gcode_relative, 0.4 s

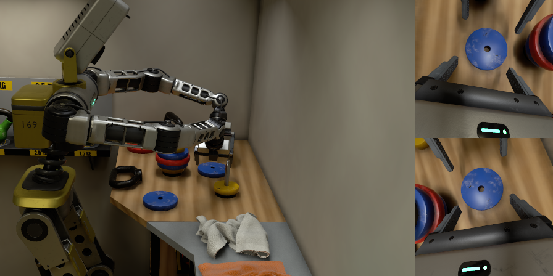R 529 160 61, 8 54 -84, 99 -15 0, 110. L 546 267 62, -7 -54 -84, -99 14 -1, 110. Base. Camera 330 -1621 813, 9 94 -34, 100 -7 6

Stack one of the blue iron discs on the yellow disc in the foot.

T1 G91 G1 X-2.2 Y2.3 Z-34.4
T2 G91 G1 X-3.8 Y-4.8 Z-34.4
